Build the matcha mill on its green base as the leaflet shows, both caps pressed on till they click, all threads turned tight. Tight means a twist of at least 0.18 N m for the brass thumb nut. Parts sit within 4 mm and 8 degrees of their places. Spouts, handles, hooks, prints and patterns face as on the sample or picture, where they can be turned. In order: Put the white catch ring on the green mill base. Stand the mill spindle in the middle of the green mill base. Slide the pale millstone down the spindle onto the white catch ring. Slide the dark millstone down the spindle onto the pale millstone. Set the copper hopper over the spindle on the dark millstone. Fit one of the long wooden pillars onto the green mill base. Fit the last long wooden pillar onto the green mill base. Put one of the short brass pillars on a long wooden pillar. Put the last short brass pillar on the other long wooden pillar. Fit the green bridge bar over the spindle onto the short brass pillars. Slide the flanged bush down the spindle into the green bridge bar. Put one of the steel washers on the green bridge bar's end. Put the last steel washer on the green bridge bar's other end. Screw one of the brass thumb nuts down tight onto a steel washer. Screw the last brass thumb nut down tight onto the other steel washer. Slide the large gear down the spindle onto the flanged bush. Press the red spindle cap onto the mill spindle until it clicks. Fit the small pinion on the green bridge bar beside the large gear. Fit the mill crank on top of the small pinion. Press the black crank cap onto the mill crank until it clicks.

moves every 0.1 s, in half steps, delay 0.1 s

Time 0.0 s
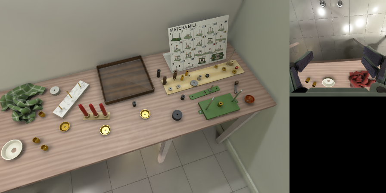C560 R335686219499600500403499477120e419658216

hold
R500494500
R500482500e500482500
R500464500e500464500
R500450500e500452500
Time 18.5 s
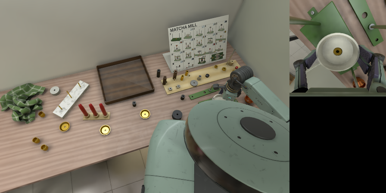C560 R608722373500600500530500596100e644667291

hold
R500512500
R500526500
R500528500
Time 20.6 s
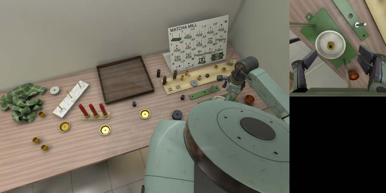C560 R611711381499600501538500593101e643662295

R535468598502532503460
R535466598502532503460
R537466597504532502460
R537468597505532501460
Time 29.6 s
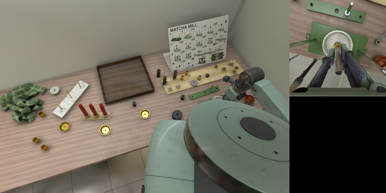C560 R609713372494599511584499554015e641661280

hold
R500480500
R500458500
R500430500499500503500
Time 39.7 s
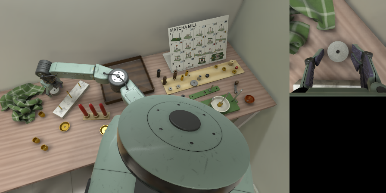C560 R366728399473596513545501589071e471675377

hold
hold
hold
hold
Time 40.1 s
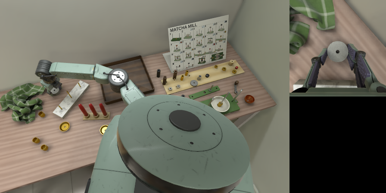C560 R366728399473596513545501589053e471675377

R500500500500500500495
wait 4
R500478500
R505456501
R533438502500498500500
R567436501
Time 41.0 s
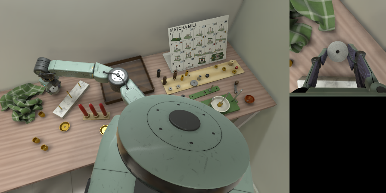C560 R367723399473596513545500589053e471673377

R593440505500496500500
R601446504499496498500
R601452504
R603452503499496498500
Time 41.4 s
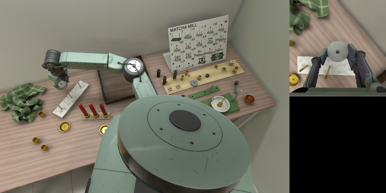C560 R385711399473595513542500591053e489666385

R609462505
R613474505497494499500
R615482504e609500518
R615484504499496498500
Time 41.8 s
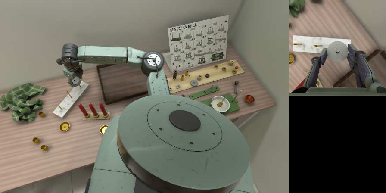C560 R407704400472595512540500592053e510661390

R615484504499496498500
R615486504499494498500
R615486504
R618486504499496498500
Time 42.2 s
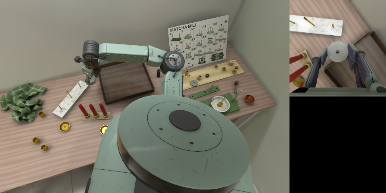C560 R431701400472595511537500593053e533661391

R613484505497496499500
R613484505497494499500
R612486503499494498500
R612486503e595524464
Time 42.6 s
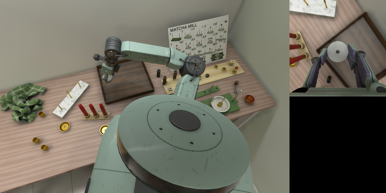C560 R454697401472596510534500594053e555662386

R615486504499496498500
R614484502
R614484497499496498500
R614484495500494500500
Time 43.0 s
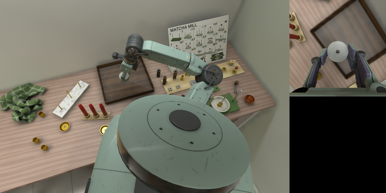C560 R478694401472596509531500595053e574667377

R612486491
R614490486497496499500
R614490481499496498500e574518421
R614490479499494498500e571508411
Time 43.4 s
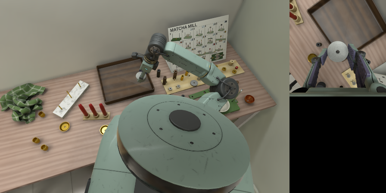C560 R501692398472596508528500596053e591673364

R613488477e567494400
R612490475497496499500e560488392
R612490475500496500500e550480386
R611490476500494500500e540476385
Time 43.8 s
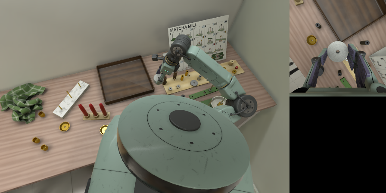C560 R524690393472596507525500597053e604673343

R612488478e532480390
R612490478499496498500e522478393
R612490478499496498500e512472396
R613490477499496498500e506472402
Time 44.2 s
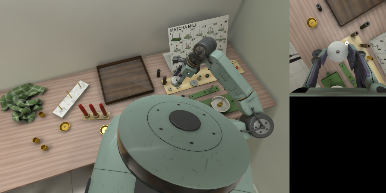C560 R544688388471596507522500597053e611669320

R611488476500496500500e498470411
R611490476500496500500e494470416
R609490477499496498500e490472434
R611490476499494498500e489474444
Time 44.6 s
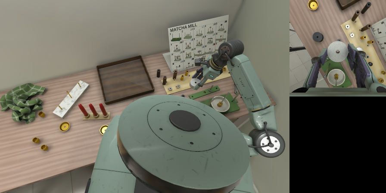C560 R570686382471595506519500598053e611664301

R611490476e488476454
R609490477500496500500e491486468
R612490478499496498500e488476475
R609490477499496498500e491480484
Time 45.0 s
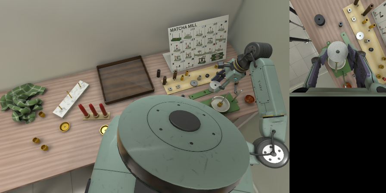C560 R593684377470595505516500599053e609660291

R609490477501496497500e497492495
R605490479502496499500e498490504
R583494485499496498500e491476505
R558494488e493482504
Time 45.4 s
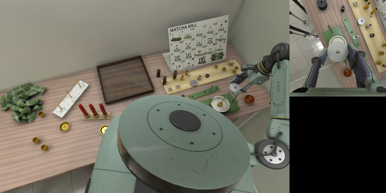C560 R615682372470595504513500599053e608657289

R529496495e499492505
Re499498503
hold
hold
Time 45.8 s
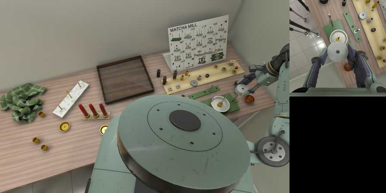C560 R620682371471596503512500599053e607654290

R486504503
R471510505
R454514508501500502500
R446518510
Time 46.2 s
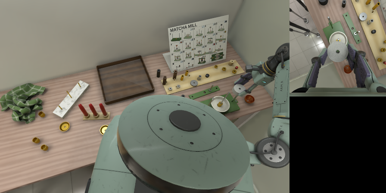C560 R616683372472596503512500599053e607655289

R458520508
R480520505
R494518501
R498514501
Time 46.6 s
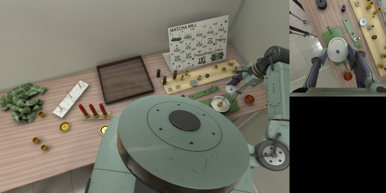C560 R609687373471596504512500599053e607656287

R500508500
R500502500
hold
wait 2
R500520500
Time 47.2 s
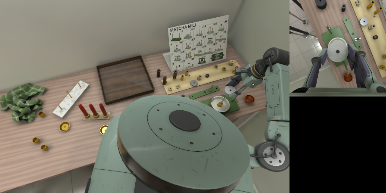C560 R609689373471596504512500599053e607658287

R500542500
R500562500e506526487
R500568500e506528487
R500572500e506532487
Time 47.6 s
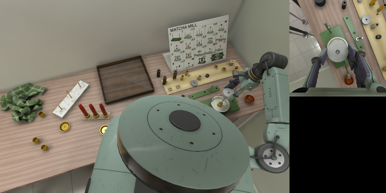C560 R609696373471596504512500599053e608661286

R500570500
R499566498
R499556498
R500542500
